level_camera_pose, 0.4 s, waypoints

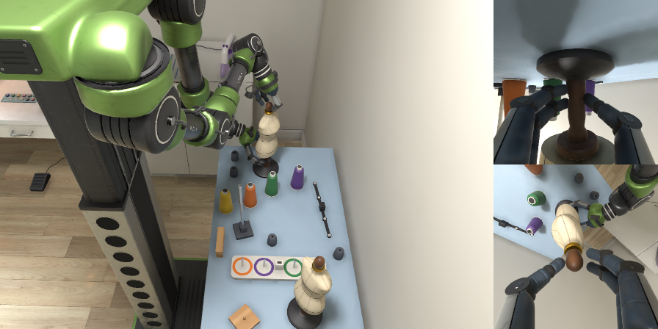R 81 856 1078, 12 96 24, -67 -10 73, 31, tips 0 -25 145, 12 24 147, -12 23 147. L 78 1147 1084, 57 45 -69, 80 -11 59, 19, tips 0 19 145, 12 -19 145, -12 -15 146. Base. Camera 1977, 0 74 68, 100 0 0
R520714520512596524433490573031t500500500i500500500m500500500 L519787521557545431580489559019t500500500i500500500m500500500 B500500500

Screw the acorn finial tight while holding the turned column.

R521714520486596523402490483031m500501500 L519787521557545432580488559004t500475489i500522490m500517492
